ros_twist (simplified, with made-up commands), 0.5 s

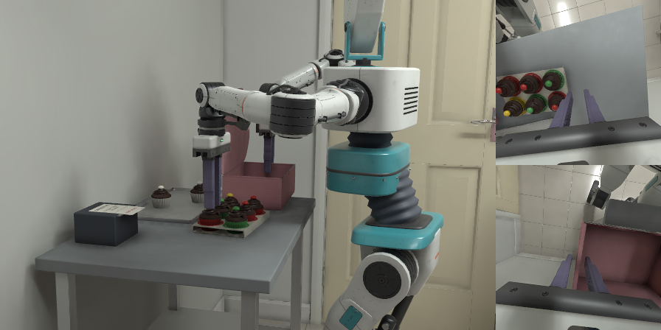R 433 -162 79, 1 0 -100, -25 97 0, 32. L 307 415 95, -1 0 -100, -16 99 0, 29. Base. Camera -401 1574 418, 46 -87 -17, -88 -47 1

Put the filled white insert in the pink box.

right_twist: {linear: {x: -0.005, y: 0.021, z: 0.111}, angular: {x: 0.00, y: 0.00, z: 0.00}}
right_gripper: {position: 0.029}
left_twist: {linear: {x: 0.000, y: 0.000, z: 0.000}, angular: {x: 0.00, y: 0.00, z: 0.00}}
left_gripper: {position: 0.028}
cmd_vel: {linear: {x: 0.000, y: 0.000}, angular: {z: 0.000}}
